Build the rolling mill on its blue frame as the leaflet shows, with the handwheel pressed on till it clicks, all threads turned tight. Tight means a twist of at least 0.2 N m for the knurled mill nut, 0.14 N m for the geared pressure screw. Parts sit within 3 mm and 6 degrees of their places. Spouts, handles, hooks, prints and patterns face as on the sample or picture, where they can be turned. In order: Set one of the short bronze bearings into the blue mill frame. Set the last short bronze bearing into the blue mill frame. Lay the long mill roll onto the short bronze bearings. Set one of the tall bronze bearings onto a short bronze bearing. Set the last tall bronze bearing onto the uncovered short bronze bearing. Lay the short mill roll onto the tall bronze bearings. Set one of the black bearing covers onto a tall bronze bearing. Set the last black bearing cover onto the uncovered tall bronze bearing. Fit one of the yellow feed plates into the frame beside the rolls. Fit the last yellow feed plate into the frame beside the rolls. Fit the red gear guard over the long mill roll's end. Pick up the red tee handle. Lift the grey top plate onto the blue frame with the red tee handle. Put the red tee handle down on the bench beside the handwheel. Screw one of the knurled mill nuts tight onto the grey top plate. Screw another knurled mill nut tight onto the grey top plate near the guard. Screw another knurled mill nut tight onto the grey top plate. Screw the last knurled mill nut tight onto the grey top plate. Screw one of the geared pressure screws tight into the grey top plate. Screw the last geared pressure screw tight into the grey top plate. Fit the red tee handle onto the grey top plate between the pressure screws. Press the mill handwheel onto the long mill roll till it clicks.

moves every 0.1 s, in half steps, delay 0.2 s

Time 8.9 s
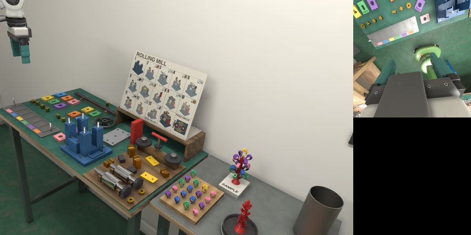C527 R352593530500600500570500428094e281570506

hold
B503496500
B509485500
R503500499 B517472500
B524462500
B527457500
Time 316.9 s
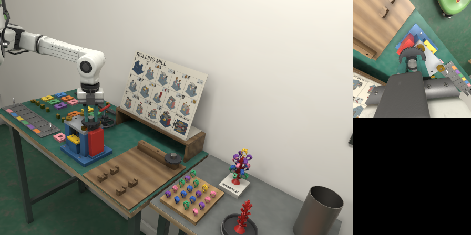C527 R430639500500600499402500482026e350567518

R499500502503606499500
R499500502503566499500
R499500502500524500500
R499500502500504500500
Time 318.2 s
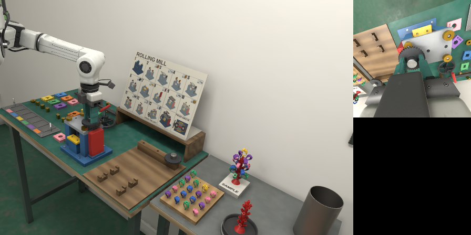C527 R429639500500600500423500563036e350566518

R500498500500394500500
R501500498500394500500
R498500499500394500500
R500500500502394501500e498530492
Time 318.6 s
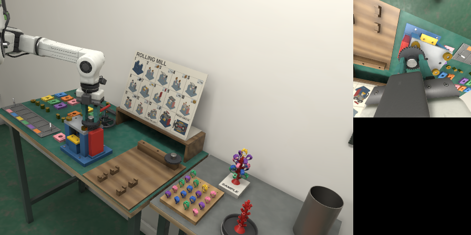C527 R429639500500600500400500494036e348574516

R500500500502394501500
R501500498500394500500
R500500500500394500500e498534487
R500500500500394500500
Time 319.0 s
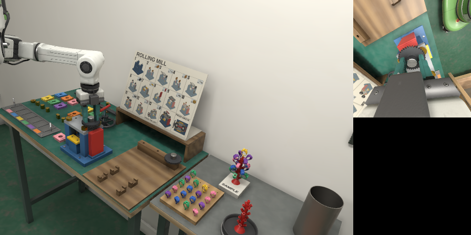C527 R429639500500600500427500432036e348579514

R500500500500394500500
R500500500500394500500e501532487
R500498500500394500500e501508498
R500498500500394500500e500502500
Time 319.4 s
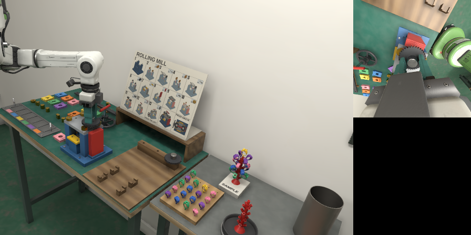C527 R429639500500600500506500400036e348589510

R498500499500396500500e499496502
R500500500500394500500e500500500
R500500500500394500500e502496501
R501498498500394500500e501502498
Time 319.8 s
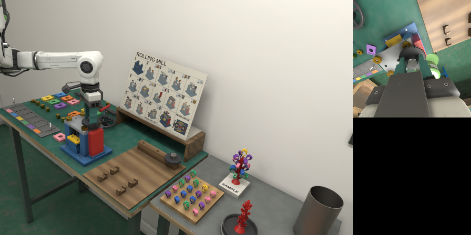C527 R429639500500600500568500426036e348589510

R500498500500394500500e499496502
R500500500500394500500e500502500
R500500500500394500500e499498502
R501500498500394500500e500510496
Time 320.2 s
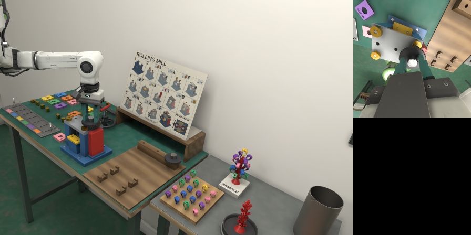C527 R429639500500600500600500496036e348588511

R498500499500402500500e500498500
R500500500500438500500e500490504
R500498500500476500500
hold
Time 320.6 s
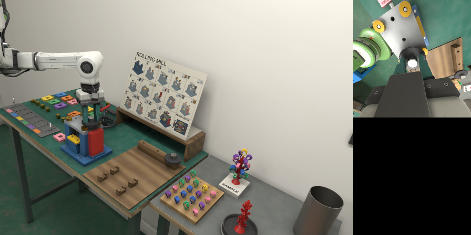C527 R429639500500600500575500566036e348589510

R498500499500500500464
hold
hold
hold
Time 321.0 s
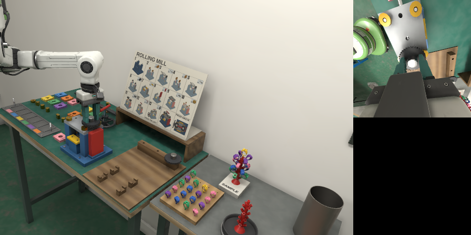C527 R429639500500600500567500574036e348588511

hold
hold
hold
hold
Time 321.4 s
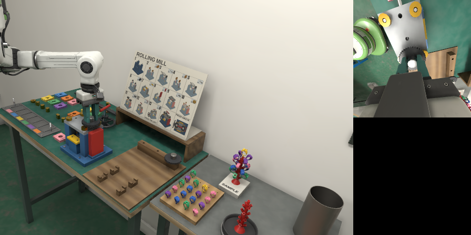C527 R429639500500600500568500574026e348588511

R499498497500508500500
R499498497500548500500
R499498497500590500500e500460516
R499498497500610500500
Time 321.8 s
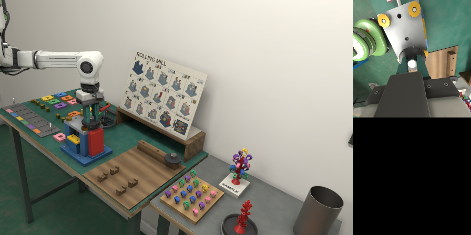C527 R429639500500600500572500569026e348588511

R499498497500614500500
R499498497500614500500e503460514
R499498497500614500500
R497498498500616500500e504458512
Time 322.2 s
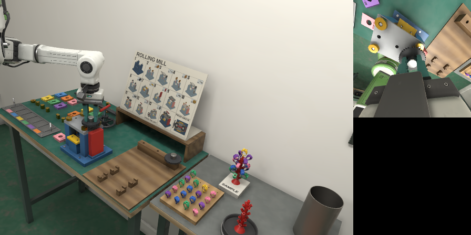C527 R430639500500600500599500488026e348578515

R497498498500616500500
R497498498500614500500
R497498498500614500500e506462509
R497498498502616501500
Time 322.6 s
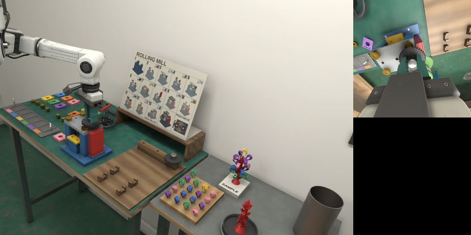C527 R430639500500600500557500418026e349571517

R497498498502616501500e502494501
R496498500501614503500
R496498500501614503500e503492502
R496498500502614501500e499506497
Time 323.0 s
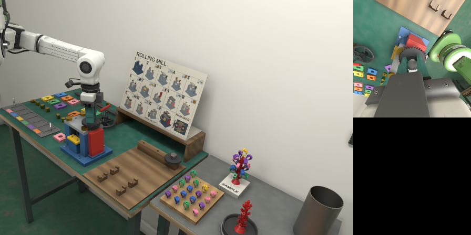C527 R430639500501600500477500403026e350567518

R497498501502614501500
R497498501502614501500e501490503
R497500501502616501500e500502500
R497500501502616501500
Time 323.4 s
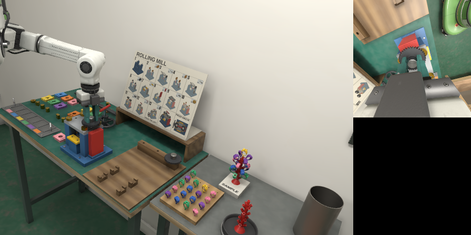C527 R430639500500600499412500452026e350567518

R497500501502614501500e500502500
R499500502503614499500e497506498
R499500502502606501510
R499498502500566500500
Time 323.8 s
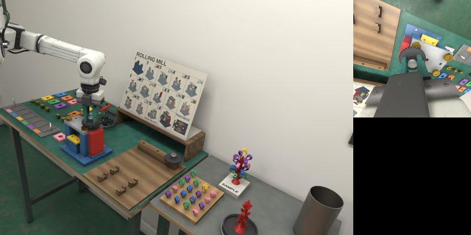C527 R430639500500600500406500534026e350568518

R499498502500524500500
hold
hold
hold
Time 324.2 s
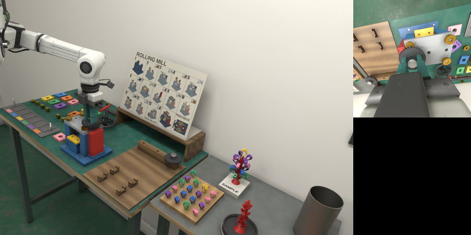C527 R429639500500600500420500560030e350566518

R500500500501492498500
R500500500501456498500
R501500498500418500500
R501500498500398500500
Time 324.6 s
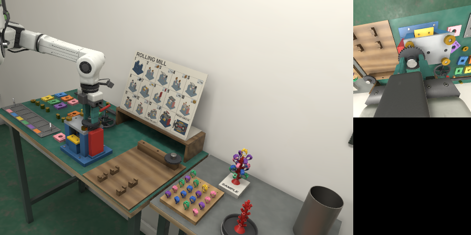C527 R429639500500600500416500555036e350566518

R500500500500394500500
R498498499500394500500e495528492
R498500499500394500500
R500500500500394500500
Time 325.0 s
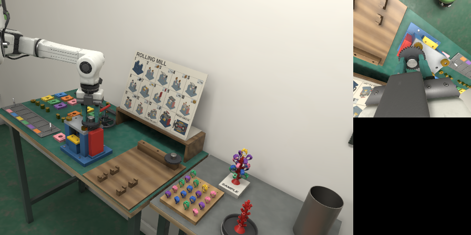C527 R429639500500600500403500474036e348574516

R500500500500394500500
R500500500500394500500
R500500500500394500500e501534487
R500498500500394500500
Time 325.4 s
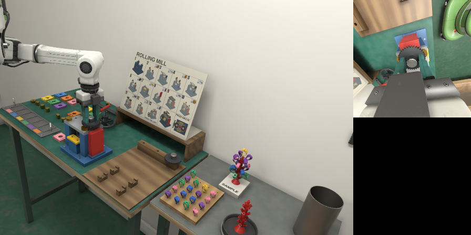C527 R429639500500600500442500419036e348580514

R500500500500394500500
R501500498500394500500e502522492
R500500500500394500500e504506498
R500498500500394500500e501496503
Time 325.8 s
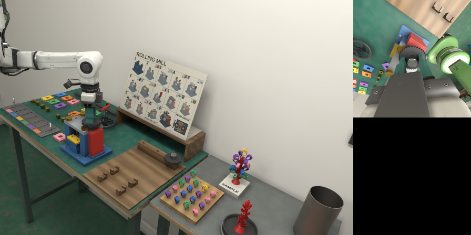C527 R429639500500600500526500403036e348589510

R500500500500394500500e500500500
R500500500500394500500e502498501
R500500500500394500500e500500500
R498498499500394500500e500498500
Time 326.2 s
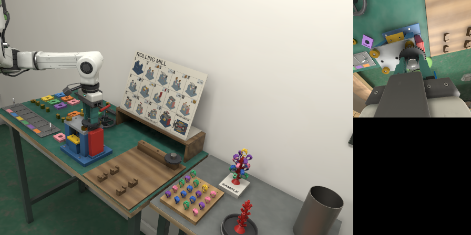C527 R429639500500600500581500442036e348589510

R500498500500394500500e498502499
R500500500500394500500e499498502
R500500500500394500500e500502500
R501498498500394500500e498510496
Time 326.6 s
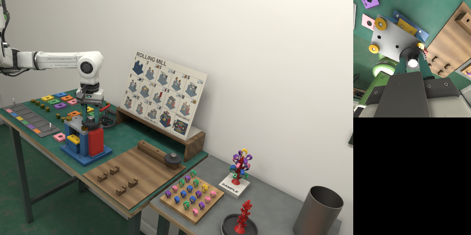C527 R429639500500600500597500526036e348589510

R501500498501402498500e498502499
R500500500501438498500
hold
R500498500500496500500
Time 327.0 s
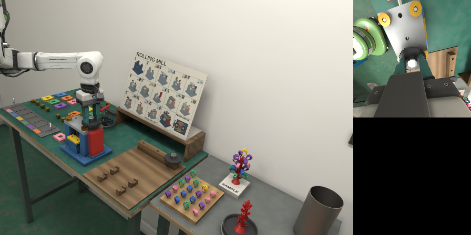C527 R429640500500600500563500578036e348590510

R501500498500500500464
hold
hold
hold
hold
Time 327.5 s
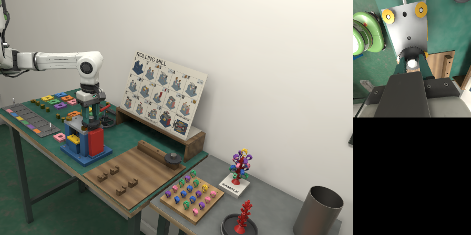C527 R429639500500600500560500580036e348590510

hold
hold
hold
hold
